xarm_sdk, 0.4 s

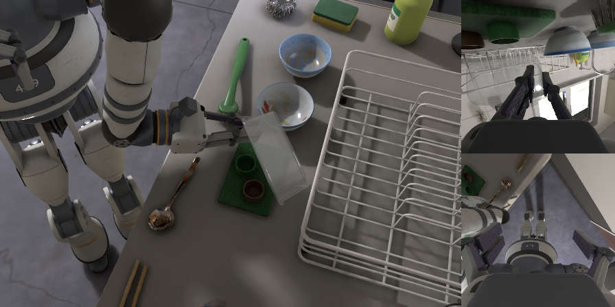R 276 -41 355, 0 0 -100, 0 -100 0, 120. L 310 335 92, 32 93 -20, -93 34 12, 14. Camera 739 75 805, -47 24 -85, 45 89 0
right.set_servo_cartesian([276.2, -40.6, 355.3, 179.9, -0.1, 0.2])
right.set_gripper_position(850)
left.set_servo_cartesian([310.3, 334.5, 92.1, 148.6, 76.5, -141.0])
left.set_gripper_position(100)

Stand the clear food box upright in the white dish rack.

right.set_servo_cartesian([276.6, -40.8, 355.0, 179.9, -0.1, 0.2])
left.set_servo_cartesian([310.7, 332.5, 98.3, 152.1, 75.5, -137.5])
left.set_gripper_position(3)
